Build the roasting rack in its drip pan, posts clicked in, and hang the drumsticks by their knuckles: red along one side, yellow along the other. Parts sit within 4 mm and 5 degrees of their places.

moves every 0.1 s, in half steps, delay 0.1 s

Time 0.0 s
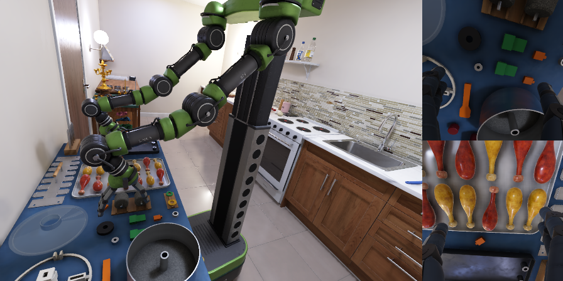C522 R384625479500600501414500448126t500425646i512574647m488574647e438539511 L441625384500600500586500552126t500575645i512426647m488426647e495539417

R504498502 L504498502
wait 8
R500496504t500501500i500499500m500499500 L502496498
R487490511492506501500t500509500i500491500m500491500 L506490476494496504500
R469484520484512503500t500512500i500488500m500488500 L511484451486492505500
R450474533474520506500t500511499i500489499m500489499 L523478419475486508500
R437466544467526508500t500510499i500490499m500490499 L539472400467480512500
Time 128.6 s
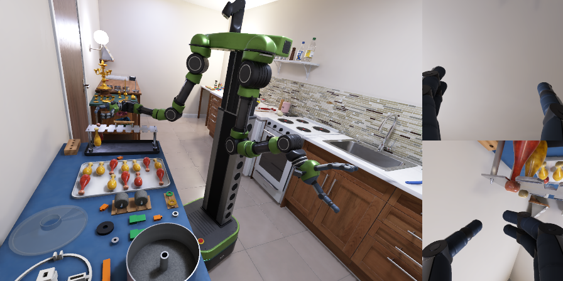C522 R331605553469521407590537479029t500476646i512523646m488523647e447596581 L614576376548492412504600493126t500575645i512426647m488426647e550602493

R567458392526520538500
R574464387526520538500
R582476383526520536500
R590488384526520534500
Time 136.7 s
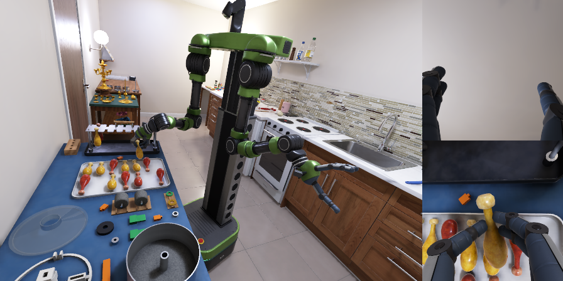C522 R408631511464586536587516547009t500485644i512507646m488515646e480602575 L614576375547492412504600493126t500575645i512426647m488426647e550602493

R416482496547504521500
R416484494549504521500
R418488493549504521500
R418494491549504521500
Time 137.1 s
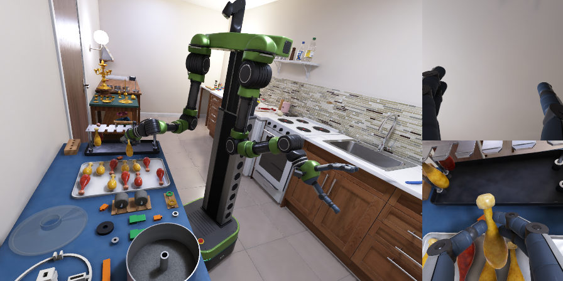C522 R394628510457569558586513549009t500485644i512507646m488515646e473601562 L614576375547492412504600493126t500575645i512426647m488426647e550602493

R421502489547504519500
R421508487547502519500
R420512491547502519500
R420516497549502519500
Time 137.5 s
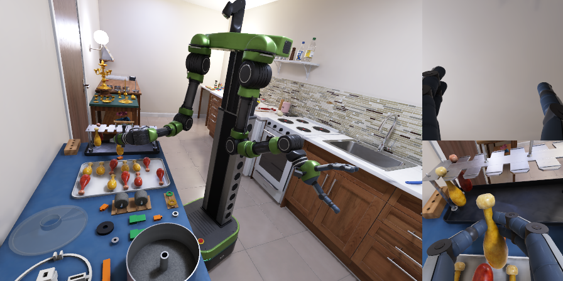C522 R381627508452546575586509549009t500485644i512507646m488514646e466598550 L614576375547492412504600493126t500575645i512426647m488426647e550602493

R419516507549502517500
R419516519547502517500
R419512539543500515500
R424508555539500511500
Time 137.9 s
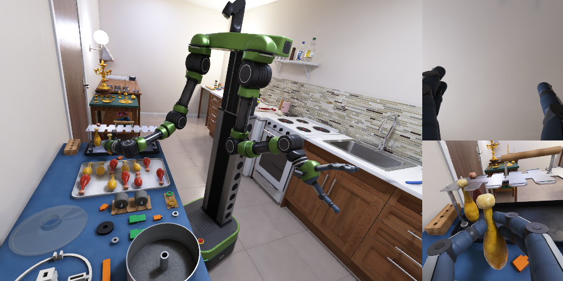C522 R367629509450519585587505550009t500485644i512507646m488514646e456592538 L614576375547492412504600493126t500575645i512426647m488426647e550602493

R440506562528500506500
R458502559516500503500
R477500543
hold
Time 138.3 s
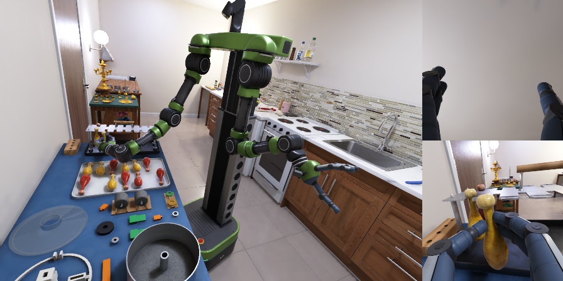C522 R357630517450501587587500550009t500485644i512507646m488514646e448589536 L614576375547492412504600493126t500575645i512426647m488426647e550602493

R497498510
hold
hold
hold
